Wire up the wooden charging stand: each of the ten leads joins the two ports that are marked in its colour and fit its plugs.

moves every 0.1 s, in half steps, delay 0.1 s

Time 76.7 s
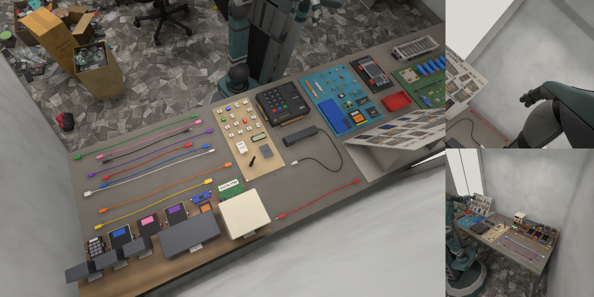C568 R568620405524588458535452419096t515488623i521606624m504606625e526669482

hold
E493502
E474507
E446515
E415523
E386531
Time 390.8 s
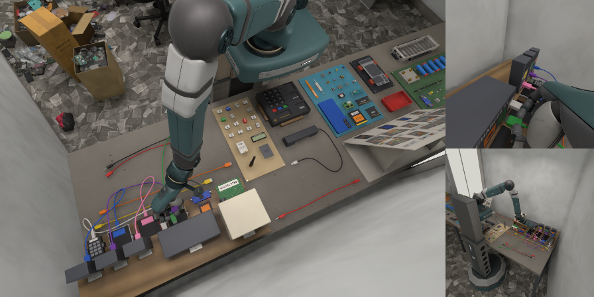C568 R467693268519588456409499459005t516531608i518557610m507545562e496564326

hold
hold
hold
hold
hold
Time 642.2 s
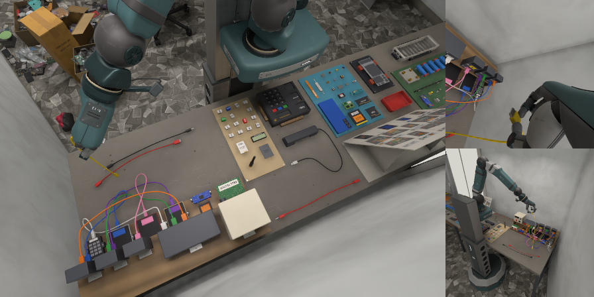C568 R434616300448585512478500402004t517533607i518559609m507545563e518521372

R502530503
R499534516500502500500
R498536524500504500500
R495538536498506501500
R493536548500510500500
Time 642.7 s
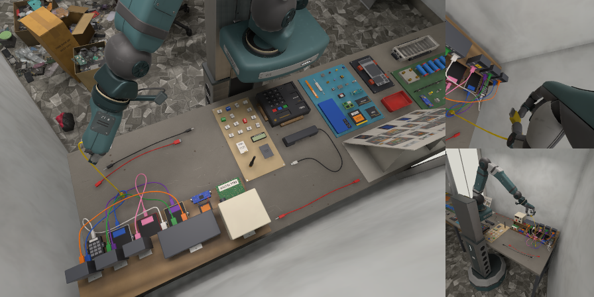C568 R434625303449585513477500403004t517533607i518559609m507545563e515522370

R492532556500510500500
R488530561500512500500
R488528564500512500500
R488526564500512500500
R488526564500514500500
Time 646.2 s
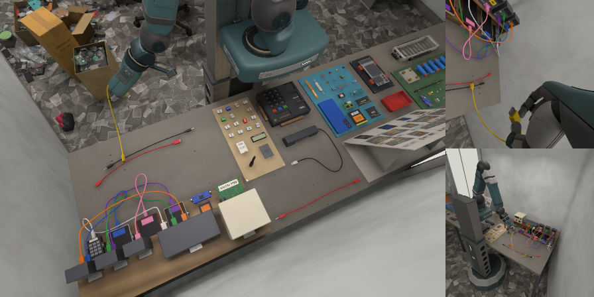C568 R428651358458585532440500420004t519533607i518559609m507545563e502525379

R503490488500496500500
R505480474500494500500
R506472465500492500500
R508470461500490500500
R507468460500490500500
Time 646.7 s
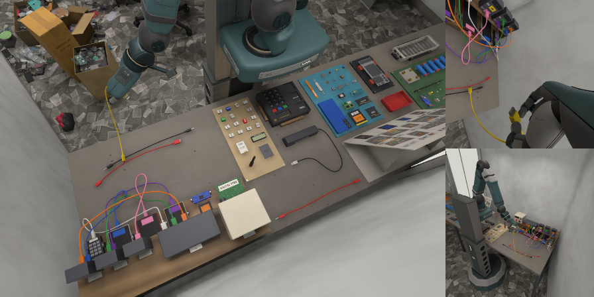C568 R429646353456585530444500417004t519533607i518559609m507545563e507523378

R508466454500490500500
R510462450500488500500
R511460444500488500500
R510458440500486500500
R510458437500486500500
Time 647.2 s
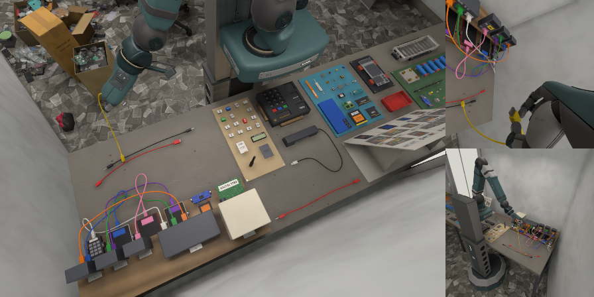C568 R431636340453585525453500412004t519533607i518559609m507545563e515520378

R510458437500486500500
R510458437500486500500
R512460439500488500500
R511462442499488498500
R512466449500490500500
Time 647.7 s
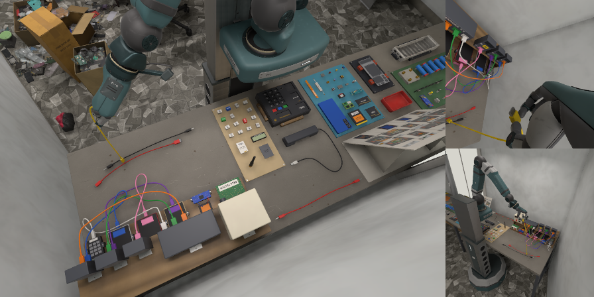C568 R433625323450585519465500406004t519533607i518559609m507545563e521519378

R512468453498490501500
R514472455498490501500
R513478458500492500500
R514486462500492500500
R514490465500492500500
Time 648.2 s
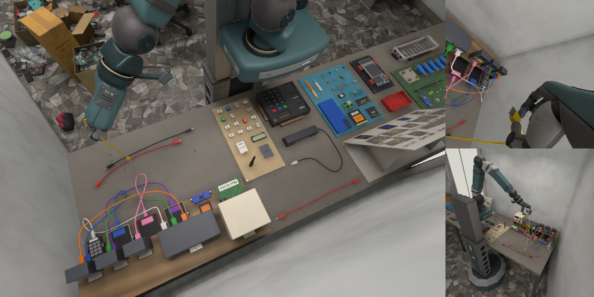C568 R436618311449585514473500404004t519533607i518559609m507545563e523518377

R514494469500494500500
R514496472500494500500
R510496477500494500500
R508498481
hold
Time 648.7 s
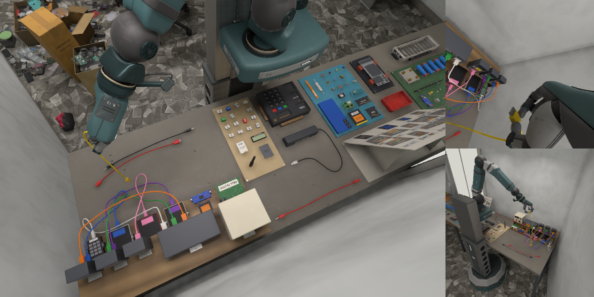C568 R439616304448585511479500402004t519533607i518559609m507545563e522519376

hold
R502500499500500500500
hold
hold
hold
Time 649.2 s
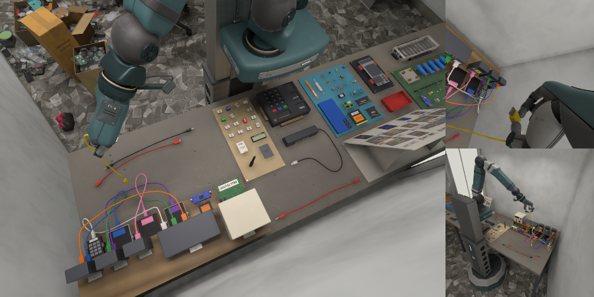C568 R440616303448585511480500402004t519533607i518559609m507545563e522519376

hold
hold
hold
hold
hold
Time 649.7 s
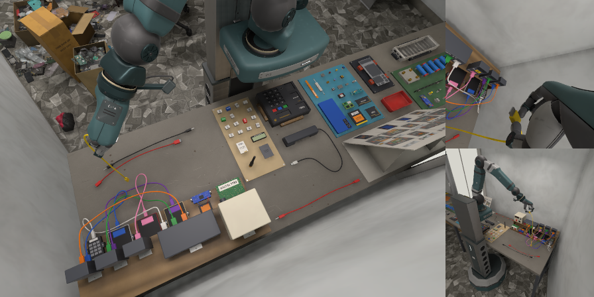C568 R440616303448585511480500402004t519533607i518559609m507545563e522519376

hold
hold
hold
hold
hold
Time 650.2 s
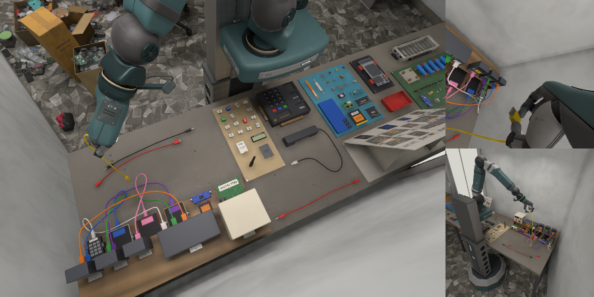C568 R440616303448585511480500402004t519533607i518559609m507545563e522519376

hold
hold
hold
hold
Rt500522487i505478481
hold
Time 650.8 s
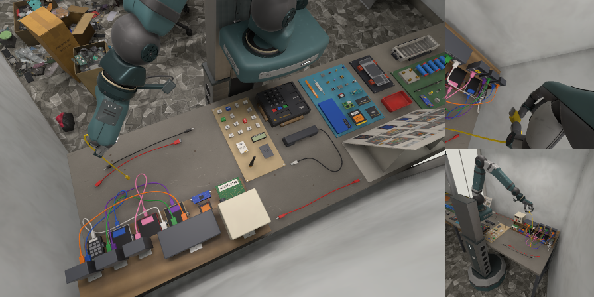C568 R440616303448585511480500402004t519533607i518559609m507545563e522519376

hold
hold
hold
hold
Rt502523486i505479484
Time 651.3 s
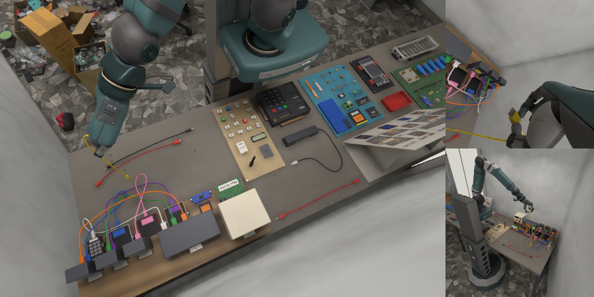C568 R440616303448585511480500402004t517531609i520555604m507545563e522519376

Rt504523482i500493503
Rt505520485i498500512
Rt505521486i498500511m500500499
Rt505518489i499501510
Rt504516490i499504509
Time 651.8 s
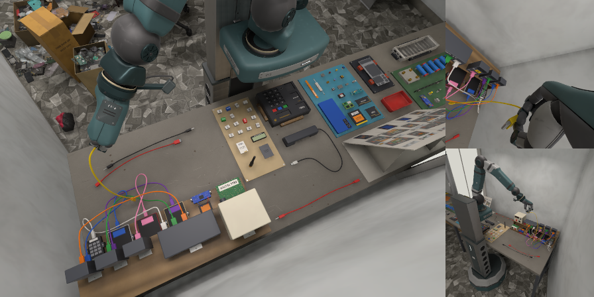C568 R440616303448585511480500402000t515538611i522538595m507545563e522519376

Rt504513491i499506509m500500501
Rt504511493i498507510m500499503
Ri499507509m500499505
hold
Rt504503495i498511508m500500505
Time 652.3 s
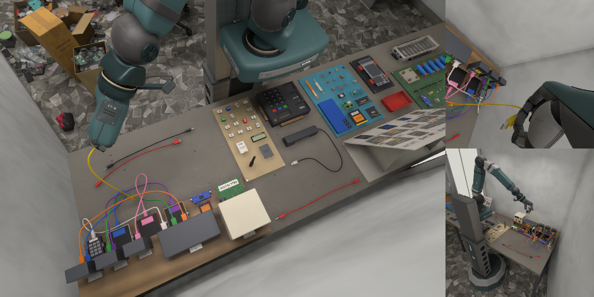C568 R440616303448585511480500402000t514541611i522540599m507544566e522519376

Rt504502496m500500505
Rm500500505
Rm499500504
Ri498509508
Rm500500502
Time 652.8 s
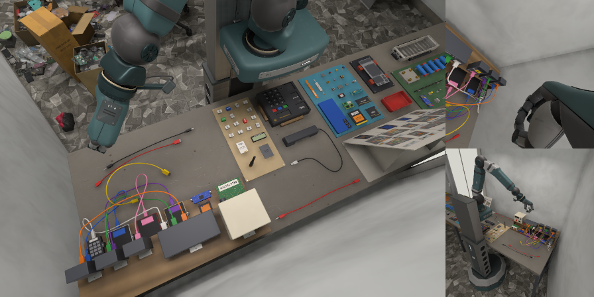C568 R440616303448585511480500402000t514540610i521542599m506544573e522519376

hold
Rm500500501
hold
hold
hold
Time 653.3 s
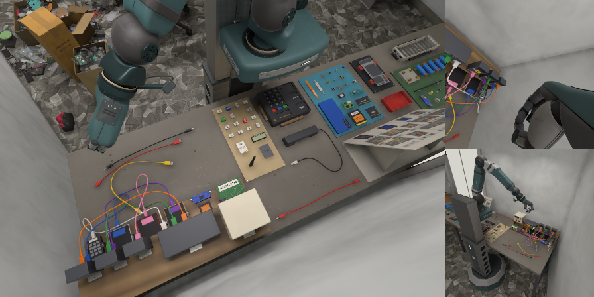C568 R440616303448585511480500402000t514540610i521542600m506544574e522519376

hold
hold
hold
hold
hold
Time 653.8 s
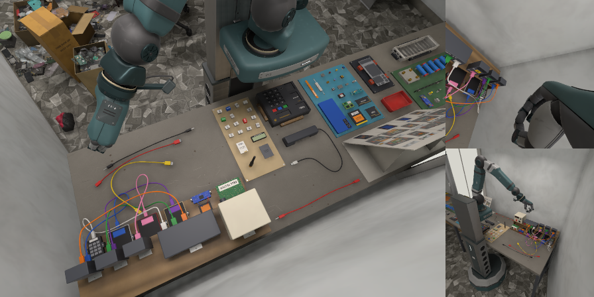C568 R440616303448585511480500402000t514540610i521542600m506544574e522519376

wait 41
R505526514496506495500
R511552524494514489500t504500497i498512508
R513568530493518488500t503493497i496519508
R514576535492520486500t503488498i496522508
R516580538492522483500t502490497i496520506
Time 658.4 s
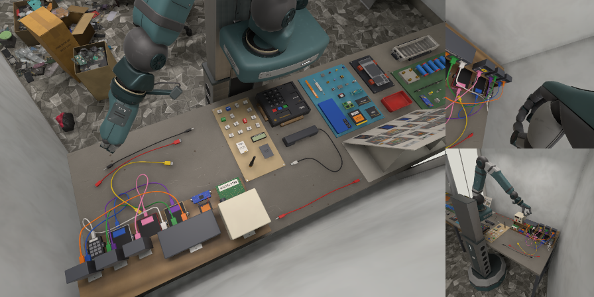C568 R443630309458590512468497405001t516534608i519557607m506544574e519520373

R517582540492522483500t501492499i499510501
R517584540492522486500
R516584541491524484500i500501500
R516584541491524484500
R517584540492524486500
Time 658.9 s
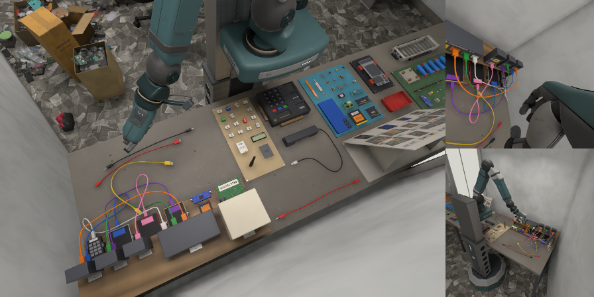C568 R448653320474596512447497415014t517527607i517567608m506544574e508525366

R518586541492526486500
R517584540492526486500
R516580538492524486500t500500499
R515574536493524488500
R512566533494522489500
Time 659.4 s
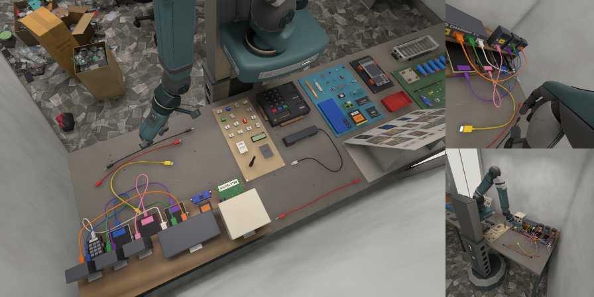C568 R454676330490599509428499430014t517527606i517567608m506544574e492537359

R510554527494518492500
R508532517496510495500
hold
hold
R498500501
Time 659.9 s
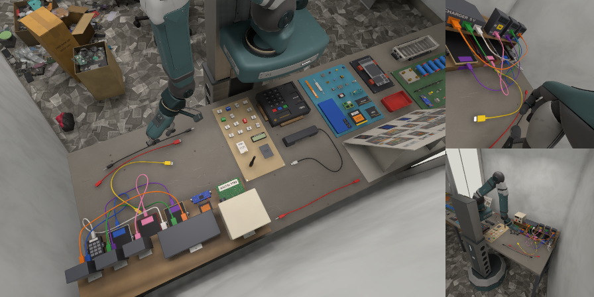C568 R456683334495600507423500437014t517527606i517567608m506544574e486543357

R494502499500502500500t500504500i500497500
R474508492496508498500t500505499i501495498m500500499
R452514483492514496500t500503500i500497500m500500501
R432520476489520496500t500506498i501493497m500500499
R420524473488522494500t500500501i500500501m500500501
